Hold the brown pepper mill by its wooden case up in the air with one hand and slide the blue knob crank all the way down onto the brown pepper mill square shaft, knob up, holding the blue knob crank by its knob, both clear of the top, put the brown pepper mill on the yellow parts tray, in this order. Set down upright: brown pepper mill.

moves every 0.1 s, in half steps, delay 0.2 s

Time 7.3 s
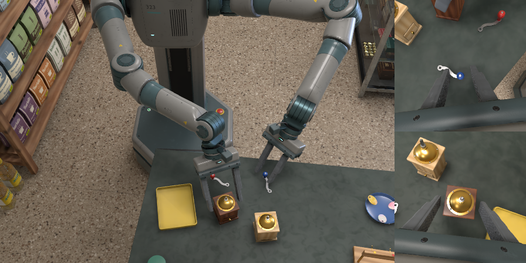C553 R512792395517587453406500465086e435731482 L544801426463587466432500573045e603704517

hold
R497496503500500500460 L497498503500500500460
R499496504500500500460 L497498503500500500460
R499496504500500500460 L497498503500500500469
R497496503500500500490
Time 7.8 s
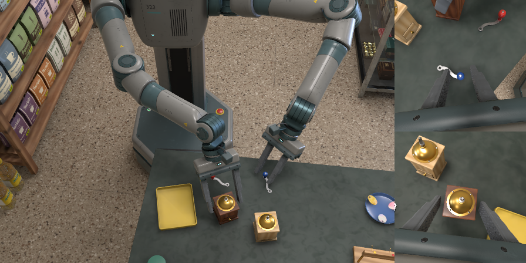C553 R512793394517587453406500465064e435732482 L544802426463587466432500573017e603704517

R497496503500500500490
R497496503500500500490
hold
hold
hold
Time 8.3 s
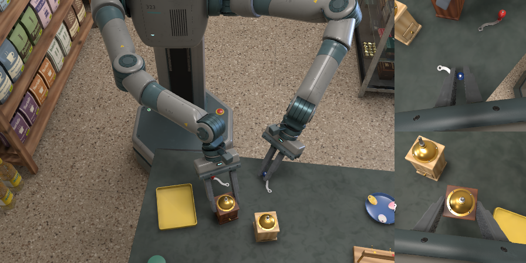C553 R512793394517587453406500465065e436732483 L544802426463586466432500573015e603704517

hold
R496488504 L500488503
R497476506499498499500 L497476503
R496456507499496499500 L496456501500504500500
R494442511499492499500 L490438504500508500500
R490436518500482500500e473466493 L486420506500516500500
R490440527500472500500e457468489 L479412507501522499500
R486448531500464500500e442474488 L472406506500532500500
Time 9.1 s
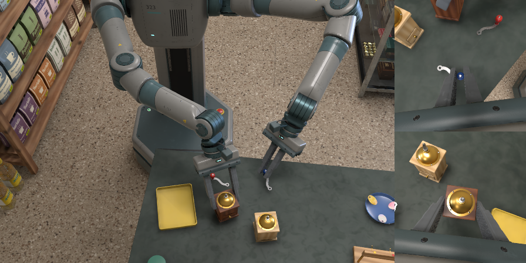C553 R512786395519586453407500462065e432728481 L543794426462586467434500575015e604702519

R486458537500458500500 L465408507500538500500
R483462540500456500500 L463408509500542500500
R485466541500454500500 L463408509500542500500
R483466543501454499500 L465408510500544500500
R482466541501454499500 L465410510500544500500
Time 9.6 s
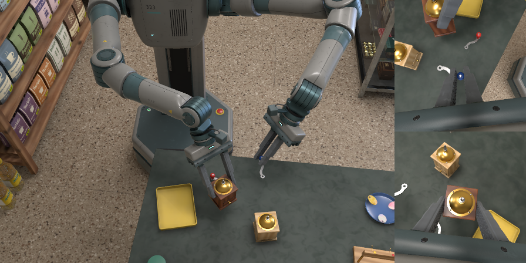C553 R509777401530586459420499440065e420723479 L538777427456587476453500588015e602699519

R482466541500454500500 L465410510500542500500
R483464543500454500500 L463410509500542500500
R482464544500452500500 L465410510500542500500
R480464543500454500500e476496499 L465412510500542500500
R482466541500454500500 L462418510500540500500
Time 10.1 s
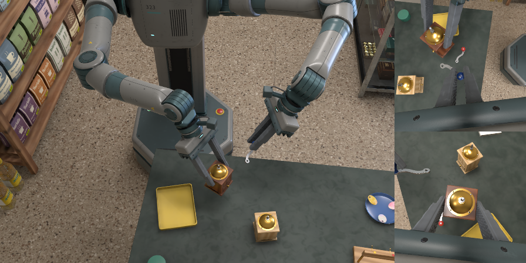C553 R506769410543587474448500414065e407723477 L530755428451587493487500599015e594693512

R483466540500458500500 L456426510500536500500
R485472535500464500500 L446448509500528500500
R487478527501472499500 L436470507500520500500
R492484517 L429494506500512500500
R494492509500492500500 L431508505
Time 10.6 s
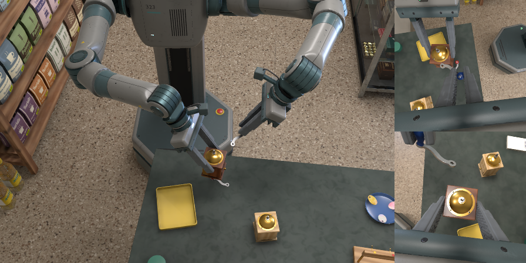C553 R502763418549587489478499402065e403722477 L521740430451587507514500599015e584688505

R497494506 L445512505
L460508503
hold
hold
L497498503
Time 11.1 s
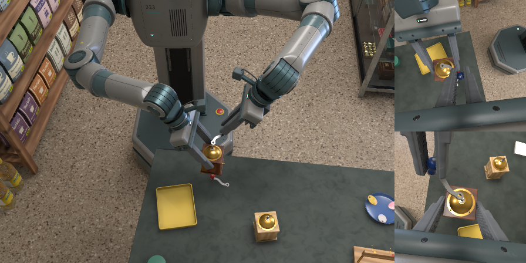C553 R502762420549587492483500401065e403722477 L509742430451587509518500598015e579688502

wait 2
L497498503497500497500
L497498503494500494500
L497498503487500490500
L497500503483500486500
L497500503476500482500
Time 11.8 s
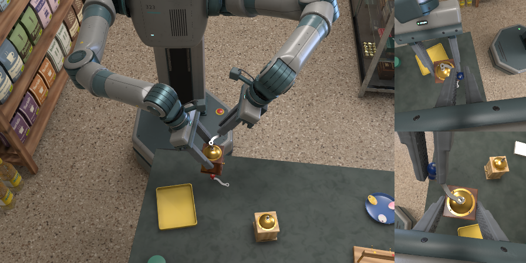C553 R502762420549587491483500401065e403722477 L509742430452588507518502598015e579686503

L499500504472498478500
L500498503470498476500
L499498501472498475500
L499498501474500478500
L497498503477500480500
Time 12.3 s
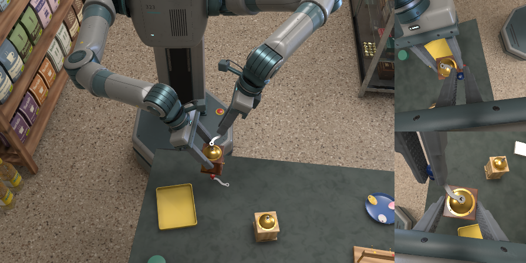C553 R502762420549587492483500401065e403722477 L509742430466593489518518597015e580679509

L499498501483500486500
L497498503487500490500
hold
hold
hold
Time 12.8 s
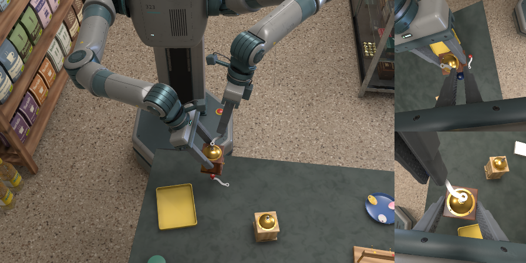C553 R502762420549587491483500401065e403722477 L509743430477594476521529593015e579674512

hold
L499498501501500501500
L500502503
L500504503501502504500
hold
L499502501501502504500
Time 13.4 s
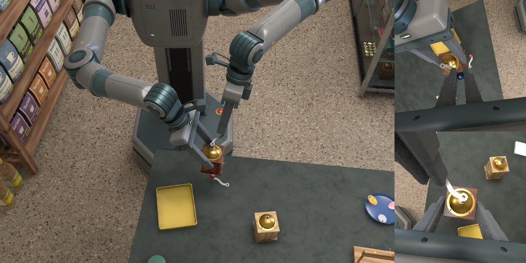C553 R502762420549587491483500401065e403722477 L509743430476594476521529593015e580674512

hold
hold
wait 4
L499500501
L499502501
L499506501
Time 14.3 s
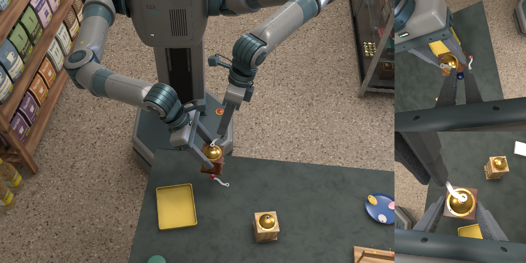C553 R502762420549587491483500401065e403722477 L509744430474594477521529593015e580676511

L497506503
L499508504
L499510504
L497512503
L497510503
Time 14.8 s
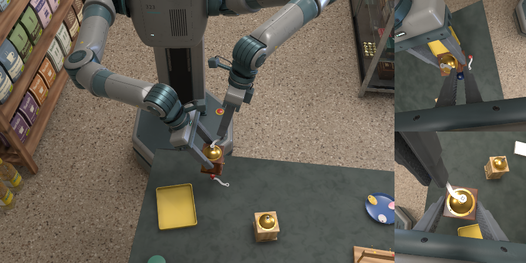C553 R502762420549587491483500401065e403722477 L509746430474594477521529593015e581676511

L497506503
L497502503
L497500503
hold
hold
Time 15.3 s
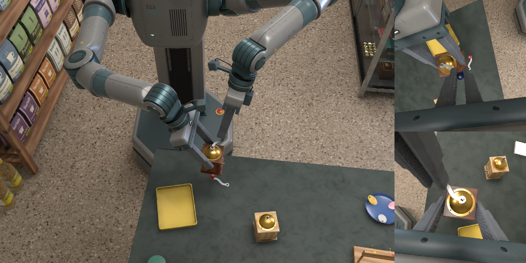C553 R502762420549587491483500401065e403722477 L509748430474594477521529593015e581677511

hold
hold
L497500503
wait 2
L499500504500500500525
hold
L497498503
hold
L497494503
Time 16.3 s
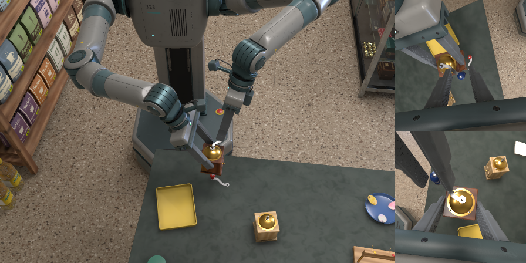C553 R502762420549587491483500401065e403722477 L509748430474594477521529593040e581677511

L499490504
L501480507
L506468508
L507458510
L507454510
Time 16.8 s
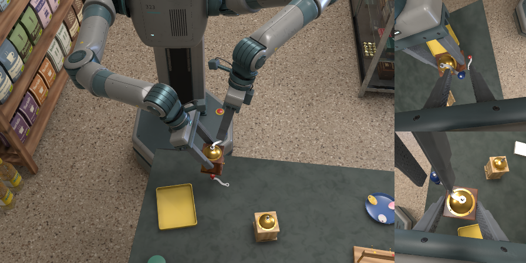C553 R502762420549587491483500401065e403722477 L509746431474594477521529593040e581676512

L506460511
L503470508
L501480507
hold
hold
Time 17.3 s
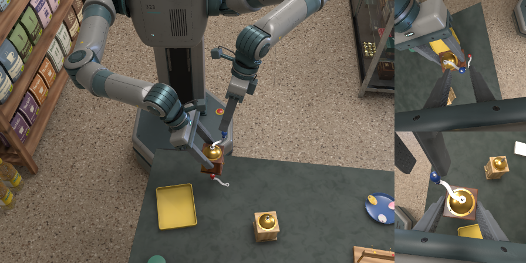C553 R502762420549587491483500401065e403722477 L511739432474594477521529593040e582674514

hold
R492500500500502500500 L507494507
R484504493500506500500 L518490513
R467512482499516499500 L540484525
R455518472500524497500 L557478534
R439526462499530499500 L565476539
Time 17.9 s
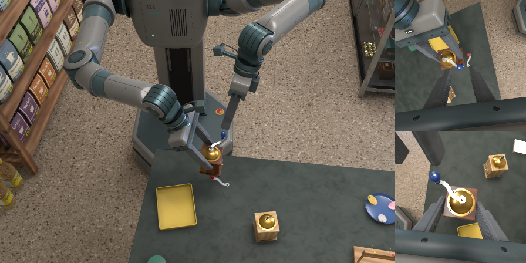C553 R501763419549587491481500402065e403722477 L513737433474594477521529593040e583674515

R430530457501534499500e456512499 L561478538
R425534454500536500500 L545484528
R422534451500536500500 L526488517
R423536452500536500500 L509494508
R428536454500536500500
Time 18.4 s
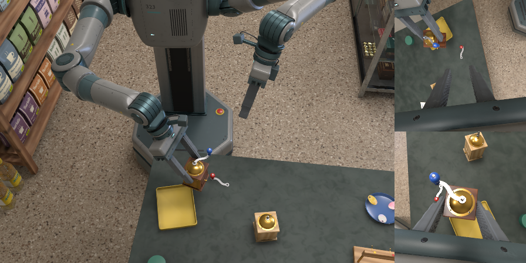C553 R486770408545587478456500410065e390726477 L526733440474594477521529593040e593676525

R438542461500530500500
R452550472500524500500
R467558482500516500500e487530501
R482562493e492534500
R491554497e500530500
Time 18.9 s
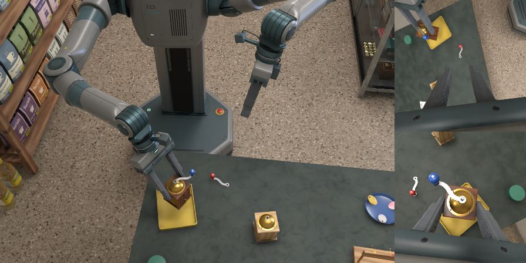C553 R473781400539587469438500422065e383731478 L527733440474594477521529593040e594676525

R496544501e504528499
R497530503 L497496503
R497518503
R497508503
hold
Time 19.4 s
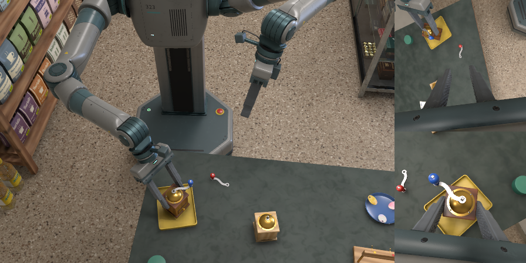C553 R472791399539587468437500423065e383735478 L526733440474594477521529593040e593676525

R500500503
R500498503
hold
hold
R497498503500500500527
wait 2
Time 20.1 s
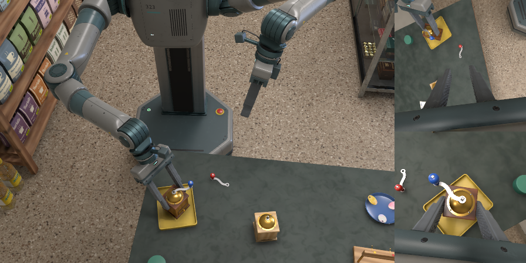C553 R472792399539587468437500423069e383736478 L526733440474594477521529593040e593676525

hold
R497496503
R494490506
R489476511
R482460516
R475444523
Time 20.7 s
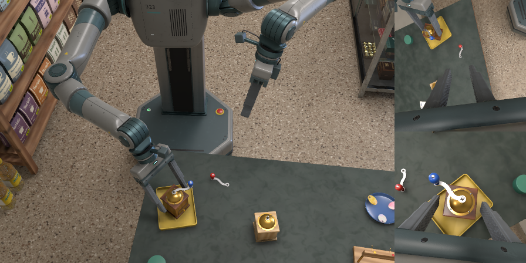C553 R472791400539587468437500423092e382736478 L526733440474594477521529593040e593676525

R469432526
R466424529
R468418527e466452512
R470414527
R475416523
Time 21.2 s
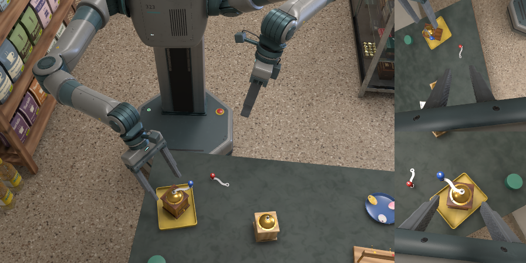C553 R466776405539586468436500423092e374728480 L526733440474594477521529593040e593676525

R479428519
R486446511
R492468509
R497482506
hold
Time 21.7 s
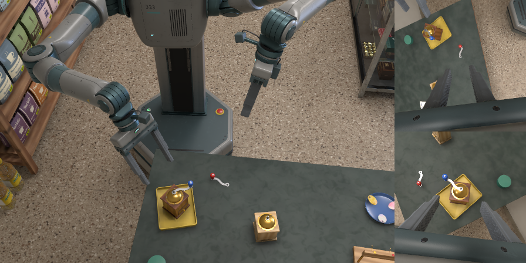C553 R462762408539587468437500423092e370720482 L526733440474594477521529593040e593677525

hold
R497498503
hold
hold
hold
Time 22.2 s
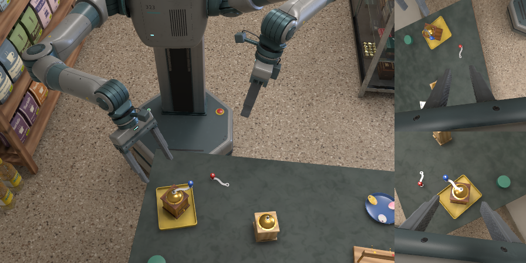C553 R462762408539587468437500423092e370720482 L526733440474594477521529593040e593677525

hold
hold
hold
hold
hold
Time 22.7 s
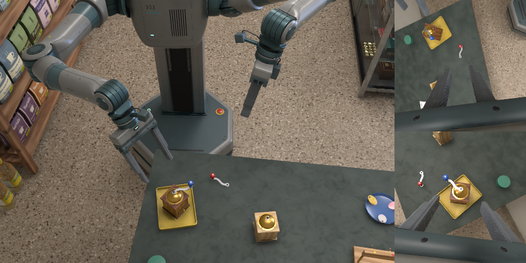C553 R462762408539587468437500423092e370720482 L526733440474594477521529593040e593677525

done
